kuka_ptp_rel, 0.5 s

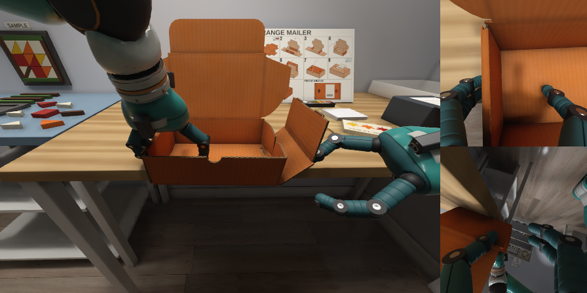R joints 83 86 -107 120 16 20 -75, 375 -153 826, 16 85 -49, -92 -4 -38, 49, tips 0 -34 145, 12 31 147, -12 32 147. L joints 95 51 -89 123 -126 76 3, 450 87 820, 38 -2 -93, -11 -99 -2, 92, tips 0 55 146, 12 -54 147, -12 -54 146. Torso joints 439. Base. Head 0 32. Camera 193 0 999, 85 0 -53, 0 -100 0

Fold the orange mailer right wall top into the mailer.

R: PTP_REL {A1 14.51, A2 -5.12, A3 -7.00, A4 -5.51, A5 -19.12, A6 1.77, A7 -9.29}
R: GRIP(42.0)
R: SET_thumb({thumb_x 0.0, thumb_y 3.0, thumb_z 0.1})
R: SET_index({index_x 0.0, index_y -1.3, index_z 0.1})
R: SET_middle({middle_x 0.0, middle_y -0.2, middle_z 0.0})
L: PTP_REL {A1 0.11, A2 0.07, A3 0.06, A4 0.12, A5 0.04, A6 0.09, A7 0.03}
L: GRIP(96.9)
